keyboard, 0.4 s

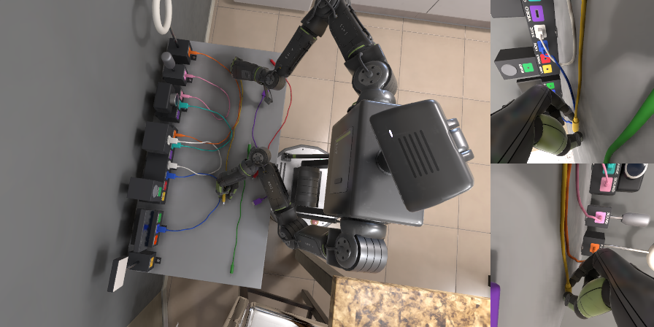R -23 1121 573, -18 58 79, -98 -5 -18, 0, tips 14 37 123, 16 59 124, 7 45 65, -10 42 58, -22 41 52. L -70 1120 32, -14 59 -80, 99 5 -13, 9, tips 13 -31 125, 15 -67 126, 6 -43 74, -10 -40 66, -22 -40 59. Base. Camera 1131, 0 99 14, 100 -1 0

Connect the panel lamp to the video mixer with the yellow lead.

R> x1 thumb 0 1 0 index 0 -1 0 middle 0 0 -1 ring 0 0 -1 little 0 0 -1 L> d2 x9 thumb -1 -7 0 index 0 -2 0
